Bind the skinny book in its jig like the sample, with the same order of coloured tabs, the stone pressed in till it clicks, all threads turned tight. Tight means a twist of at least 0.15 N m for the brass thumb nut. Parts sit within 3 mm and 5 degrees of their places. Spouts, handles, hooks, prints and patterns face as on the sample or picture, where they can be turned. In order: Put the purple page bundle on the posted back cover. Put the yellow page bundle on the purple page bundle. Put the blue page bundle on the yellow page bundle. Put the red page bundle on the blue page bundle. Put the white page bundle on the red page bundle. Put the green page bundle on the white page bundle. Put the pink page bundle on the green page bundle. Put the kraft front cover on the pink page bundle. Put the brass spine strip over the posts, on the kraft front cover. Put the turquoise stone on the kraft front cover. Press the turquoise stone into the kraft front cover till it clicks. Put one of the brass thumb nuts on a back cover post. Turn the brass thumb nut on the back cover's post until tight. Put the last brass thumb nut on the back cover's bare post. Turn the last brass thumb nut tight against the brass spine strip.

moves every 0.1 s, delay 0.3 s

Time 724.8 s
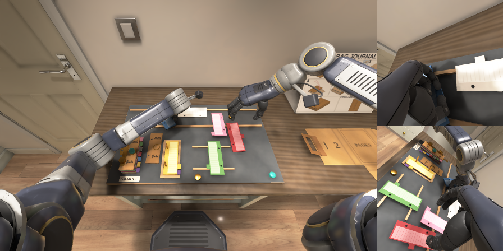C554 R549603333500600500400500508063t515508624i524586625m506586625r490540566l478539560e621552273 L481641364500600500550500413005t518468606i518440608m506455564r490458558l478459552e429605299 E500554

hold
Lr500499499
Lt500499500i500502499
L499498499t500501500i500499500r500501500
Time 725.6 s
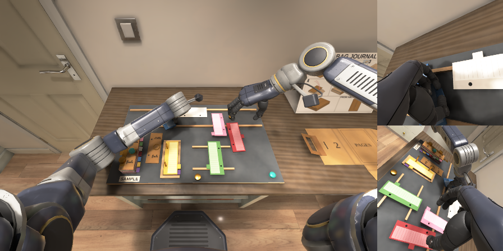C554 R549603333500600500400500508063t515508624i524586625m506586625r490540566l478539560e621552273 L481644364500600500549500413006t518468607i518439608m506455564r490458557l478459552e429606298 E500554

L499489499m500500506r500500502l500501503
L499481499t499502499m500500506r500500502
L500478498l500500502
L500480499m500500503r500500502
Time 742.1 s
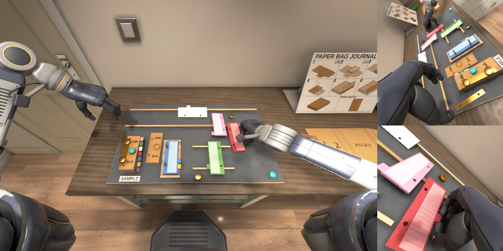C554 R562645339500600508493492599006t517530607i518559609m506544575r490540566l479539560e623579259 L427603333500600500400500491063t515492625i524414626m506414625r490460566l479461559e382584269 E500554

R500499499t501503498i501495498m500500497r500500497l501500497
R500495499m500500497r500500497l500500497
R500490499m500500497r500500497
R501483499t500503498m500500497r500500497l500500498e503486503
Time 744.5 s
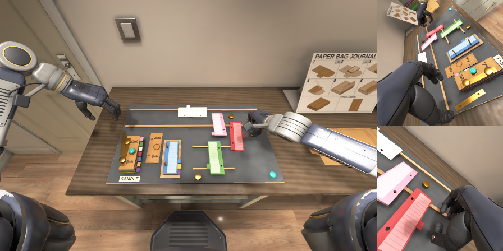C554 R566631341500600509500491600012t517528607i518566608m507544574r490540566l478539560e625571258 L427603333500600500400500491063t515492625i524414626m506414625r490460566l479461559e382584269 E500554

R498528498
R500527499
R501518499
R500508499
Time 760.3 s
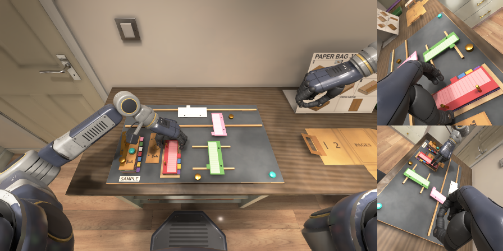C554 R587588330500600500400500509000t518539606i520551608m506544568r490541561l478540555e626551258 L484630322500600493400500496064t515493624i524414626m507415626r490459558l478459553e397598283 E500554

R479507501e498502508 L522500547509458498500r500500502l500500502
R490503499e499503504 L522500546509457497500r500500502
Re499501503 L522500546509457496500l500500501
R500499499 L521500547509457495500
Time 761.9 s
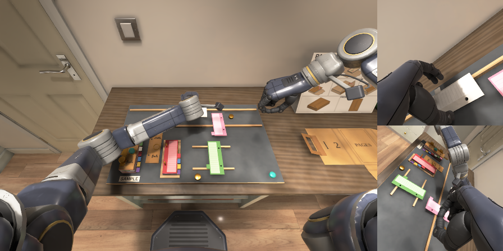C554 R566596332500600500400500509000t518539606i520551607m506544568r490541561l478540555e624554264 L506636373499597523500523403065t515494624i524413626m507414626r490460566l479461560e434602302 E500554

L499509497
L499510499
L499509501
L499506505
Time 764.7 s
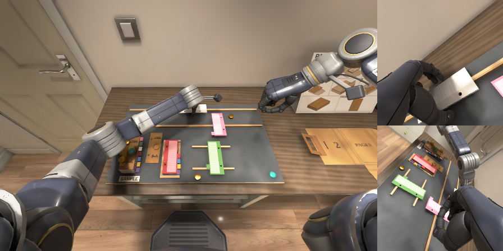C554 R566595332500600500400500509000t518539606i519551607m506543568r490541561l478540555e624554264 L506640378500600509501509400064t515493624i524413626m507414626r490460566l479461560e438598306 E500554

L499499500497500500500
L499499501494500500500
L499499501493499500500
L499500500494499500500
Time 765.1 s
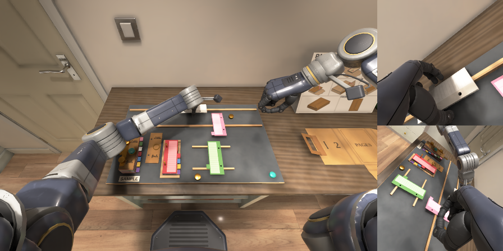C554 R566596332500600500400500509000t518539606i519551607m506543568r490541561l478540555e624554264 L506641378500600509501509400064t515493624i524413626m507414626r490460566l479461560e438598306 E500554

L499499499496500500500
L499499499
hold
hold
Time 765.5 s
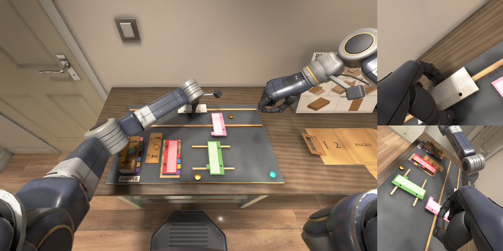C554 R566596332500600500400500509000t518539606i519551607m506543568r490541561l478540555e624554264 L506641378500600499502499400064t515493624i524413626m507414626r490460566l479461560e441596307 E500554

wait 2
Lt500491500i500507500m500509500
Lt500488500i500511500m500512500
Lt500488500i500510500m500511500
Lt500502500m500500499
Lt500497500i499501500m500502499r500500499
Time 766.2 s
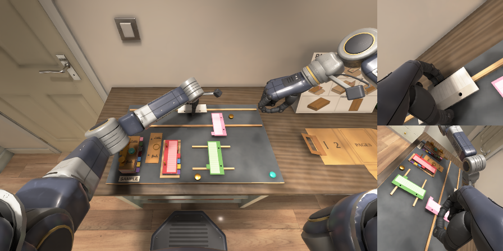C554 R566595332500600500400500509000t518539606i519551607m506543568r490541561l478540555e624554264 L506641378500600498501498400056t515489624i524417626m507418626r490460566l479461560e441596308 E500554

Lt501491499i499502499m500504498r500500497l500500497
Ll501500497
Lt501490499i500503499m499505499r500500497
L499495499t500491499i500504500r500500497l501499498
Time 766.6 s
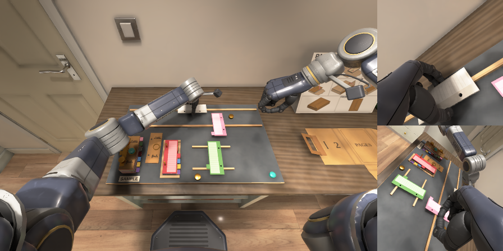C554 R566595332500600500400500509000t518539606i519551607m506543568r490541561l478540555e624554264 L506641378500600498501498400051t515488625i524422626m507422625r490460566l479461560e441596308 E500554

L499490499t500492499r500500497l500500498
L499482499r500500497l500500498
L499475499r500500497l500500498e498488506
L497470493500504500500e491488505
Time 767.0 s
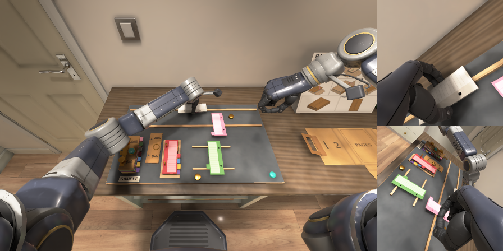C554 R566596332500600500400500509000t518539606i519551607m506543568r490541561l478540555e624554264 L506639378500600499501499400049t515486624i524421625m506422625r490460562l479460556e441596308 E500554

L493469481500512499500r500499498l500499498
L487476467500522499500
L482489454500531500500
L480497447500536500500t499491499r499499499l500499499e453516473
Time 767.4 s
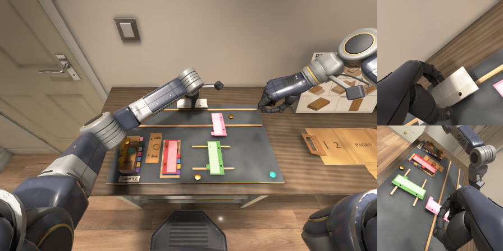C554 R566596331500600500400500509000t518539606i519551607m506543568r490541561l478540555e624554263 L505627375500600499493499400049t515486624i524422626m506422625r490460559l479460553e436592309 E500554

L480500445500537499500e455514470
L481500445499537499500
L481500445499538500500
L481500445500538500500
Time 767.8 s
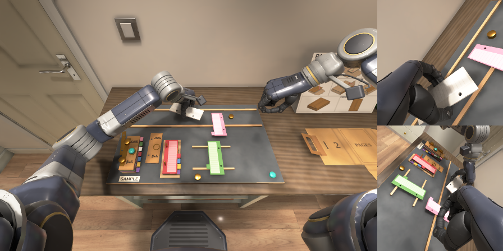C554 R566596332500600500400500509000t518539606i519551607m506543568r490541561l478540555e625554264 L497624354500600500447500415049t514486624i524422626m506422625r490458557l478459552e417599299 E500554

L481500445499538500500
L481500446499537500500e478502474
L482501448499536499500e481501477
L485505458499529499500e488502481
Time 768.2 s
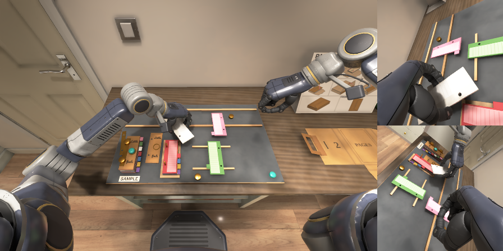C554 R566595332500600500400500509000t518539606i519551607m506543568r490541561l478540555e625554264 L490624334500600501413500451049t514486624i524422626m506422625r490458557l478458552e406602288 E500554

L491510473499518500500
L495510487499509500500
L498506495
hold
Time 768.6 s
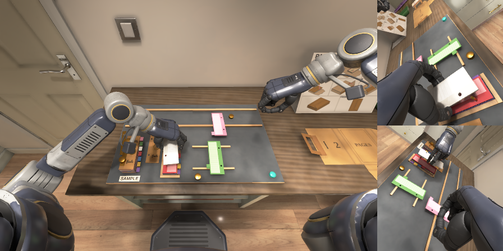C554 R566596332500600500400500509000t518539606i519551607m506543568r490541561l478540555e625554264 L483626314500600501400500497049t514486624i524422626m506422625r490458557l478458552e398604276 E500554

hold
hold
hold
hold
L500500499
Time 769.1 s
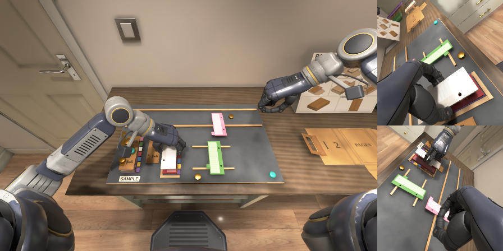C554 R566596332500600500400500509000t518539606i519551607m506543568r490541561l478540555e625554264 L483628313500600500400500500049t514486624i524422626m506422625r490458557l478458552e398605275 E500554

hold
Lt501492499m501505499r500499499
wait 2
L500502499501501501500
Ri500499499 L500504498
L500504498501501501500
L500504498501501501500
L500503499
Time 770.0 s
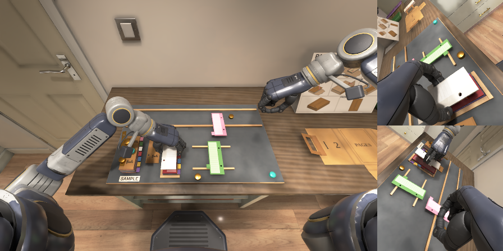C554 R566596332500600500400500509000t518539606i519551607m506543568r490541561l478540555e625554264 L483629313499600500400499501049t515486624i524422626m507422625r490458556l478458552e398605275 E500554

L500502499
L499502499
L499502499
L499502499
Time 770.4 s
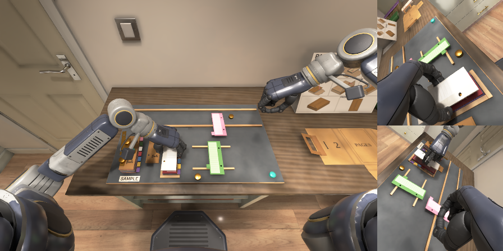C554 R566596332500600500400500509000t518539606i519551607m506543568r490541561l478540555e625554264 L483630313498600501400498501049t515486624i524422626m507422625r490458556l478458552e399606275 E500554

hold
hold
L500499499
hold
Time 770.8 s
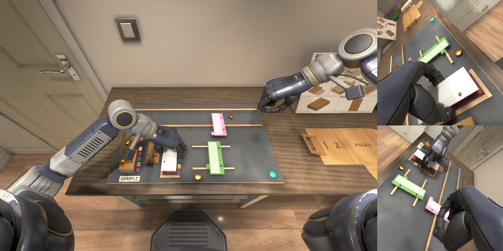C554 R566596332500600500400500509000t518539606i519551607m506543568r490541561l478540555e625554264 L483631313498600501400498501049t515486624i524422626m507422625r490458556l478458552e399606274 E500554

L500501499
L499502499
L499502499
L500502499
L500503499t502491499m499505499
L499503499
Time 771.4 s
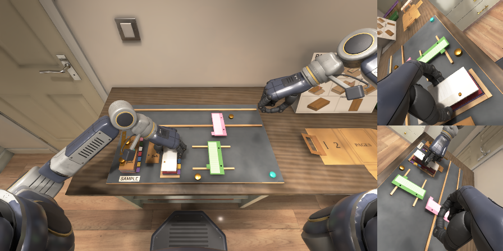C554 R566596332500600500400500509000t518539606i519551607m506543568r490541561l478540555e625554264 L483632313498600501400498501049t515486624i524422626m507422625r490458556l478458552e399606274 E500554

L499505499
L499507499
L499508499
L500508499
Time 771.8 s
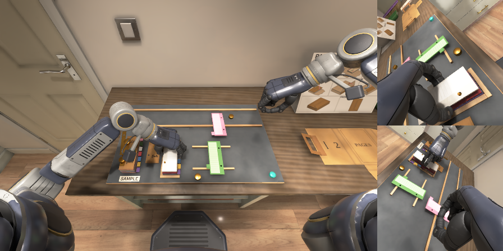C554 R566596332500600500400500509000t518539606i519551607m506543568r490541561l478540555e625554264 L483634313498600501400498502049t516486624i524422626m506422625r490458556l478458552e399607273 E500554

Ri500498499 L500505499t500492499
hold
hold
Rt500501501i500500501
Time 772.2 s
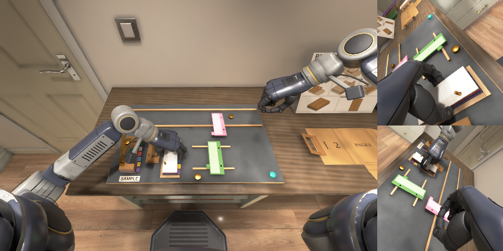C554 R566596332500600500400500509000t518539606i519551607m506543568r490541561l478540555e625554264 L483637313499600501400499501049t516486624i524422626m506423625r490458556l478458552e399608272 E500554

Rt501492510i498511512m500499510
Rt498475518i498530519m499509536r500500501
Rt499461517i501545515m498536553r500499503l500500501
Rt498461508i505539505m500559544r500499505l501499503
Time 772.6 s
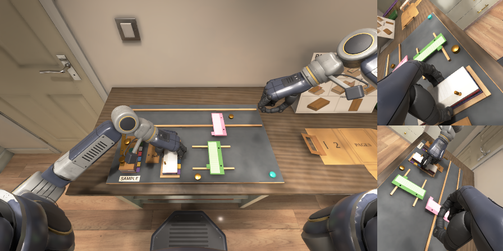C554 R566596332500600500400500509000t518539607i519552609m506543568r490541561l478540555e625554264 L483637313499600501400499501049t516487624i524422626m506423625r490458556l478458552e399609272 E500554

Rt500474500i503523497m501548520r500499503
Rt499487498i504510497m501526503r500500502l501499503
Rt499493498m501513499l500500502 Lt499491499m500503500
Rl500500501
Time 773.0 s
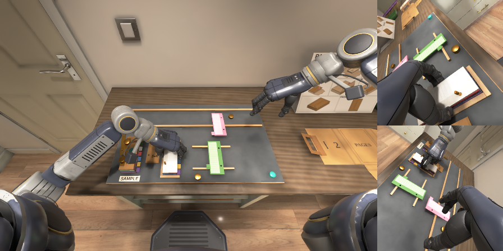C554 R566596332500600500400500509081t516497625i520600626m505586626r490540565l479540557e625554264 L483637313499600501400499501049t516487624i524422626m506423625r490458556l478458552e399609272 E500554

Rt499504501i501500500m500499500 Lt499492499
R502501501500504500500t500514501i501491500m500488500 Lt500497500i500501500m500502500
R507503504500511500500t500516501i501490500 L499500499t501500500i500499500m500500499
R513506509500522500500t500512500i500491499m500488500 Lt501502500i500498500m500498500
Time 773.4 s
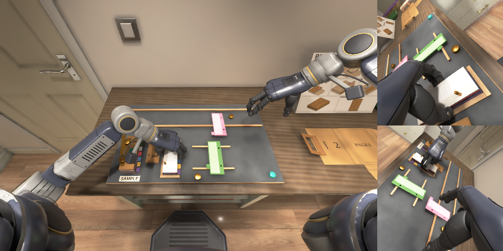C554 R566596332500600500400500509096t515488623i523603625m506606625r490540566l479539560e625554264 L483637313499600501400499501049t515486624i524422626m506423625r490458556l478458552e399609272 E500554

R519508513500532500500t500504500i500493499m500495500e505496478 L499499498t501503500i500497500m500497500
R523510515500538500500t500503500i500496500m500495500e504491477 L500492498t500504500i500496500m500496501
R525511516501540499500t500505500i500499500m500499500e502487480 L500483499t500505500i500493500m500492501r500501502l500501502
R524511517501540499500t500501500i500499500e500482485 L510475500r500501504l501502503
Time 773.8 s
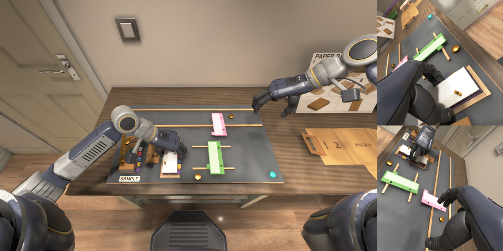C554 R571598335500600500405500532072t515505624i524591625m506591625r490540566l479539559e626554260 L483637313499600501400499501052t515488624i524420626m506421624r490458556l478458552e399608272 E500554

R522510516501539500500t500502500i500498500m500499500e498477490 L525471500t500502500m500496500r500501503l501503504
R518508513501532500500t500499500m500498500e497477495 L542478500r500501506l501501505
R514505509501522500500i500499500e496482501 L555491500499499499500
R508503504500512500500 L562498500r500500504
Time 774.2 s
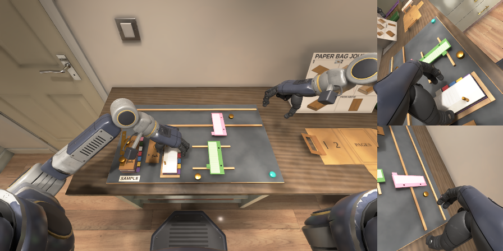C554 R582603343500600500440500580066t515507625i524588625m506589625r490540566l479539559e627549252 L486628313498600501400498501064t515493624i524414626m506414625r490459559l478460554e400606277 E500554

R502501500500505500500 L563500500r500500502l500500502e545491537
R499499499 L555508500r500500502e541494526
L544520500501499499500e532503512
L527526499e519509501
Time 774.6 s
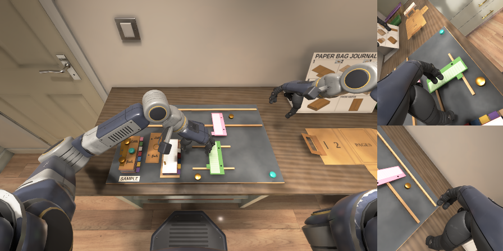C554 R587605346500600500465500594065t515507624i524586625m506587625r490540566l479539559e625541250 L511624313499600500400499501065t515494624i524413626m506413625r490459565l479461558e413601294 E500554

L510525499e506511495
L501516500e499508494
L498507500500500499500
hold
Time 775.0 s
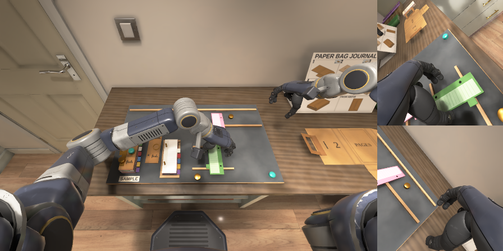C554 R586605346500600500466500594065t515507624i524586625m506587625r490540566l479539559e625541250 L527633313499600500400499500065t515494624i524413626m506413625r490460566l479461560e428601302 E500554

L499500499
hold
hold
L499504499
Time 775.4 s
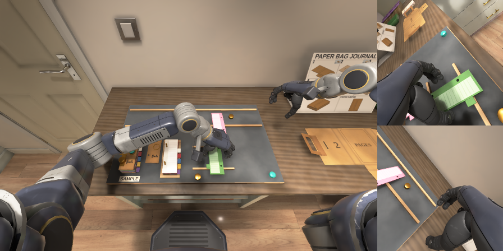C554 R586605346500600500465500594065t515507624i524586625m506587625r490540566l479539559e625541250 L527636313500600500400500500065t515494624i524413626m506413625r490460566l479461560e428603300 E500554

L499509499
L499511499
L499510499
L499506499
